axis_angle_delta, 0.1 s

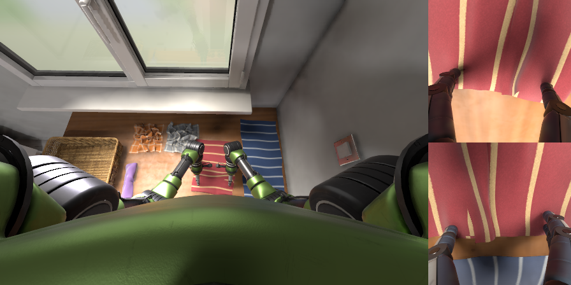R 282 -94 15, 0 0 -100, 100 -1 0, 126, tips 0 -82 142, 12 79 144, -12 82 143. L 285 95 15, 0 0 -100, -100 0 0, 126, tips 0 80 143, 12 -73 146, -12 -84 142. Base. Head 0 69. Camera 88 0 1009, 36 0 -93, 0 -100 0

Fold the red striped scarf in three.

right position: -0.4 0.0 -0.1; rotation: 0.09 0.98 0.16 0.1; thumb: 0.0 0.8 0.3; index: 0.0 -0.7 0.2; middle: 0.0 -1.0 0.3
left position: -0.4 0.0 -0.1; rotation: -0.51 0.78 -0.35 0.1; thumb: 0.0 -0.5 0.2; index: 0.0 -0.6 -0.1; middle: 0.0 0.9 0.4
base: 0.0 0.0 0.0
